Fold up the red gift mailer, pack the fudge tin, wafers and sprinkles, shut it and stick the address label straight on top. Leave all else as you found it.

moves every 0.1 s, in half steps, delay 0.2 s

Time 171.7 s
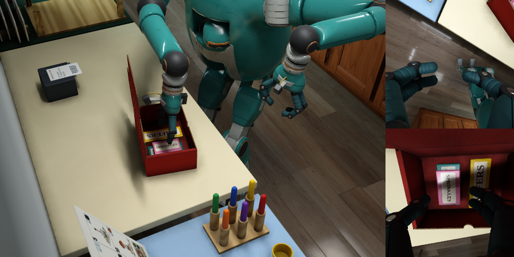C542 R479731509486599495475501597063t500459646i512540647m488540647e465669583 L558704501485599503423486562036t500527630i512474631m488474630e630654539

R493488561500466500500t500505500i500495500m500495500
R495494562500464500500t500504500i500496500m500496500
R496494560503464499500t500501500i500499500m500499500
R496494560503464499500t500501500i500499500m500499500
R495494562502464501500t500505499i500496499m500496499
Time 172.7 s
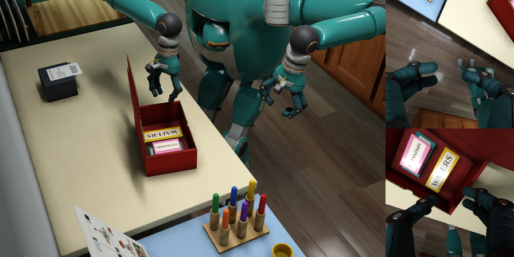C542 R476722540491599488423501564041t500471645i512529646m488529646e429659601 L558704501485599503423486562036t500527630i512474631m488474630e630654539

R495494557502466501500
R497496539503478499500
hold
R500500500
R501500498500500500500
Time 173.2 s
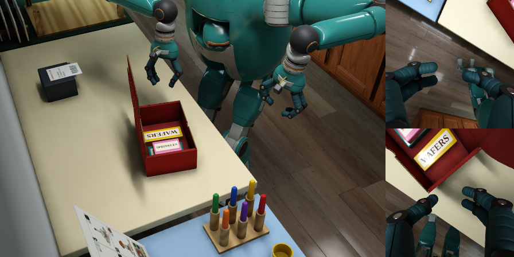C542 R475721555494599486407500538039t500472645i512528647m488527646e420658610 L558704501485599503423486562036t500527630i512474631m488474630e630654539

hold
hold
R498488499499500502500e502496501 L500488500e501480504
R498468499e503492503 L502468501497500501500e502452511
R500452500497500501500e507484509 L501454503e502434513
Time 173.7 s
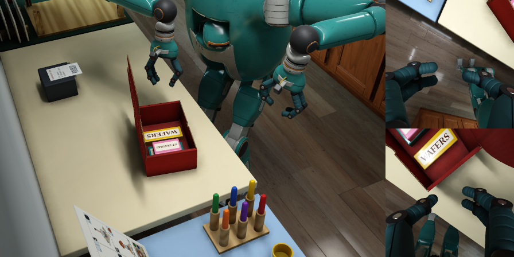C542 R475721555495599486407500537040t500471645i512528647m488527646e420658610 L558704501485599503423486562036t500527630i512474631m488474630e630654539

R502452501e511480512 L499454502499500502500e499434508
R500462500e514478513 L500464500e499446502
R500484500503500499500e511492512 L501484498503500499500e497468497
R500506500e505514504 L499504497503500497500e494490492
R500512500503500499500
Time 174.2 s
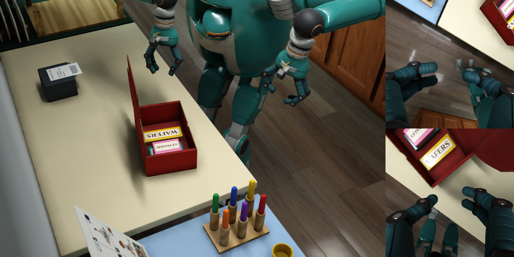C542 R475710555494599485407500537040t500471645i512528647m488527646e422653613 L558694501483599502423486563036t500527630i512474631m488474630e630638541

hold
hold
hold
hold
B500501499
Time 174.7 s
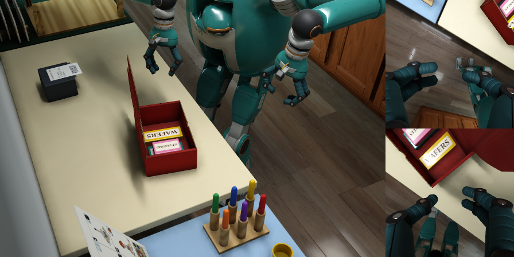C542 R475710555494599487407500537040t500471645i512528647m488527646e423655613 L558693501485599503423486562036t500527630i512474631m488474630e629637540

B500504497
B499507494
B499510492
B499513490
B498515488
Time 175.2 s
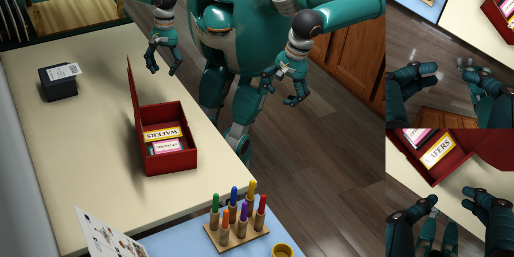C542 R475710555494599487408500538040t500471645i512528647m488527646e424655614 L558693500485599503424486563036t500527630i512474631m488474630e630637538

B498518486
R500500500 B498520484
B498523483
B498525481
B498527479
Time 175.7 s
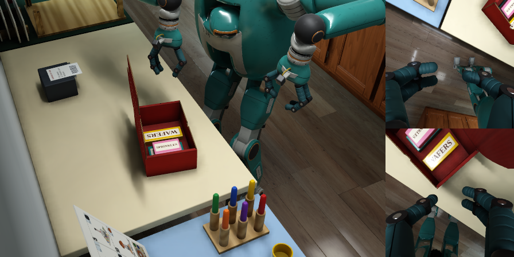C542 R479710553494599487410500543040t500471645i512528647m488527646e430655614 L559693494485599504427486567036t500527630i512474631m488474630e632637529

B498528477
B498531475
B498532475
B497534474
B497535472
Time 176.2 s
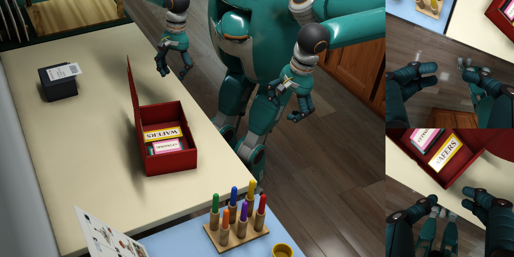C542 R484710549493599487414500550040t500471645i512528647m488527646e441655614 L559693484486599505433486573036t500527630i512474631m488474630e635637512

B497536471
B497537471
B497538470
B497539470
B497539470
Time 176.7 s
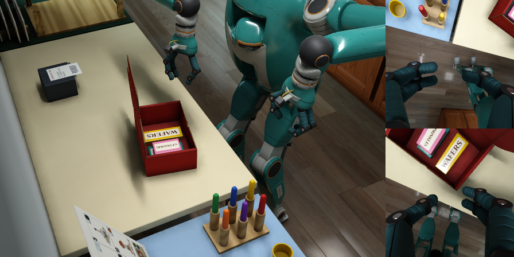C542 R490710544491599488419500559040t500471645i512528647m488527646e454655613 L558693471486599507441486580036t500527630i512474631m488474630e636637491

L500500500 B497539469
B498538469
B498539470
B497538470
B497538470
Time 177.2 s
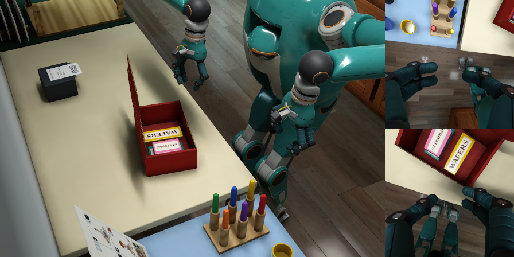C542 R497710537490599489427500568040t500471645i512528647m488527646e469655611 L555693456487599509451486586036t500527630i512474631m488474630e635637467

B497537471
B497536472
B497534473
B498532474
B498531476
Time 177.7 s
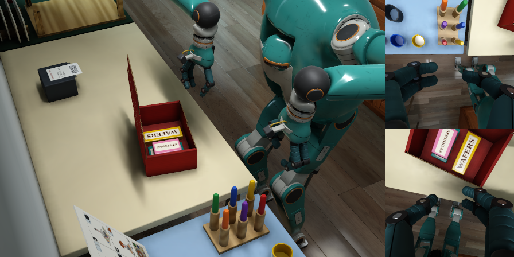C542 R502710530489599491435500576040t500471645i512528647m488527646e483655606 L550693443488599510461486591036t500527630i512474631m488474630e632637445

B498529477
B497528478
B497526480
B498523482
B499521484
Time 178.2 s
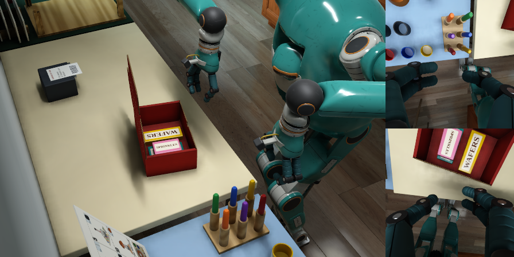C542 R505710524488599492443500582040t500471645i512528647m488527646e494655602 L545693433489599511470486594036t500527630i512474631m488474630e627637427

B499519485
B498516487
B498513489
B499510492
B500508494
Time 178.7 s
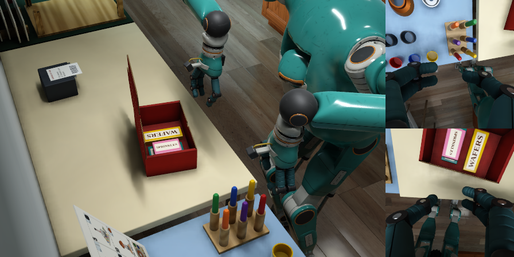C542 R507710520487599493448500585040t500471645i512528647m488527646e501655598 L542694426490599512476486596036t500527630i512474631m488474630e622637415

B500505496
B500503498
hold
hold
hold
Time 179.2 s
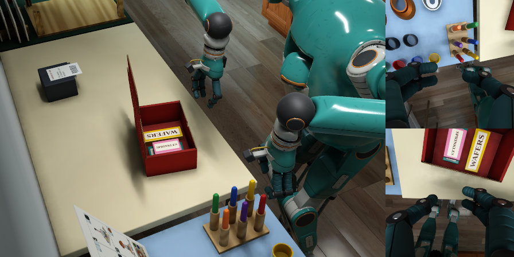C542 R508710518487599493450500586040t500471645i512528647m488527646e503655596 L540694424490599512478486596036t500527630i512474631m488474630e621637411

hold
Lt500503503i500496503m500497503
Lt500514512i500485512m500485512
Lt500532517i500467516m500467517
Lt500537513i500459512m500459512
Lt500532505i500471505m500471505
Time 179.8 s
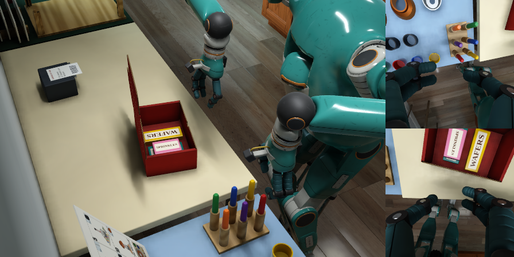C542 R508710518487599493450500586040t500471645i512528647m488527646e503655596 L541693424490599512478486596045t500531634i512470635m488470635e621637411

hold
Lt500509498i500493499m500493499
Lt500504499
Rt500501500i500497499m500499500 Lt500500499i500500499m500501499
R485486499503490503500i500498499 L488504515501500503500t500490500i500511500m500511500
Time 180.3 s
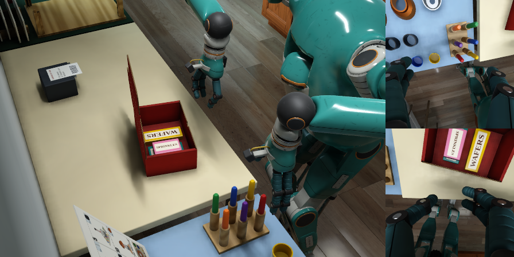C542 R508710518487599493450500586040t500471645i512528647m488527646e503655596 L541693424490599512478486596126t500573646i512429647m488429647e621637411

R468464501506476506500t500504500i500495499m500497500 L473510535502500505500t500488500i500512500m500512500
R457452502507468509500i500497500 L465514547502502507500t500489500i500511500m500512500
R453452501509464510500t500502500i500498500 L461514550502502507500t500492500i500511500m500511500
R454452499509464510500i500500501m500500501 L461514550502500507500t500494500i500511500m500511500
R456452499509466512500t500501500i500499500m500499500 L463514551504500508500t500495500i500511500m500511500
